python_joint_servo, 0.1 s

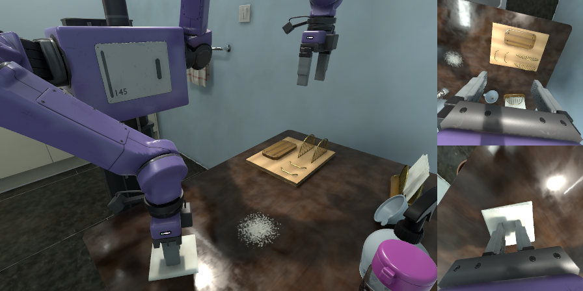R joints 111 27 42 105 -63 -58 24, 460 -139 14, 0 0 -100, -84 55 -1, 24. L joints 158 -15 -32 104 48 -79 -15, 457 367 299, 0 0 -100, 0 100 0, 94. Torso joints 689. Base. Camera 757 -278 419, -66 60 -45, 68 73 -1
right.servo_j([1.935, 0.473, 0.728, 1.835, -1.106, -1.006, 0.425])
right.gripper.move(0.024)
left.servo_j([2.765, -0.270, -0.556, 1.818, 0.846, -1.375, -0.264])
left.gripper.move(0.094)
torso.move(0.689)
base.move(0.000, 0.000, 0.000)

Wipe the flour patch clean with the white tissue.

right.servo_j([1.866, 0.352, 0.784, 1.667, -1.018, -1.040, 0.383])
left.servo_j([2.760, -0.268, -0.556, 1.812, 0.847, -1.378, -0.261])
